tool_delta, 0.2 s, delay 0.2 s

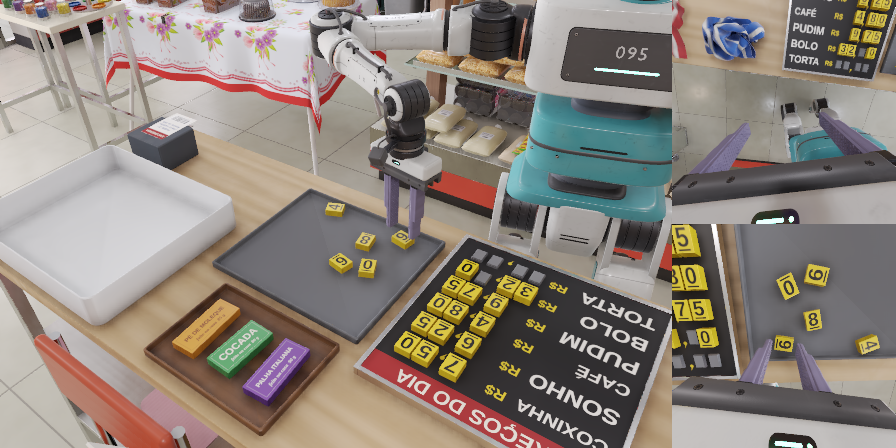R 98 676 860, 0 100 -1, -68 1 73, 44. L 576 415 748, 0 100 0, -93 0 36, 128. Base. Camera 1573, -3 61 79, 100 5 0

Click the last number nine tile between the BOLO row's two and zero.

R500500507500500500500 B500500500
